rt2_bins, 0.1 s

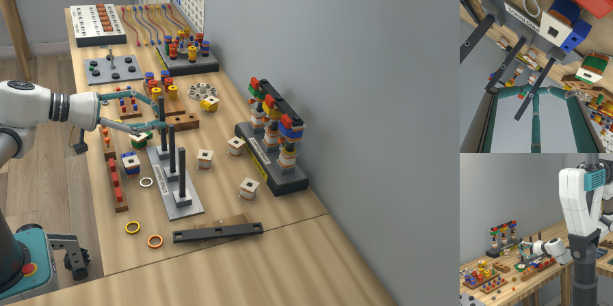R 495 -145 112, 94 -12 -32, 10 99 -7, 7, tips 0 -16 199, 2 4 199, -9 4 197. Base. Camera 285 -829 630, 39 65 -65, 89 -45 8

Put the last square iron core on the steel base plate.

0 128 128 126 128 128 128 255 128 128 128 128 128 128 128 128 128 128 128 128
